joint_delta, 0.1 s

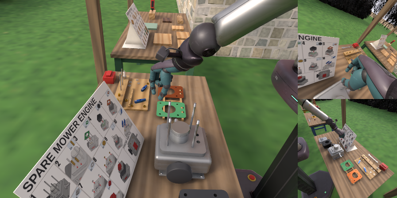R joints -55 44 -51 112 4 16 71, 546 42 270, 12 9 -99, 62 -79 0, 11, tips 15 28 124, 15 64 125, 6 44 74, -10 40 66, -21 39 60. Torso joints 783. Base. Camera 546 567 628, 4 -81 -59, -100 -7 3

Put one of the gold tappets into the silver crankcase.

R612570534441538487515501t500500500i500501500m500499500r500500500l500500500 B500500500
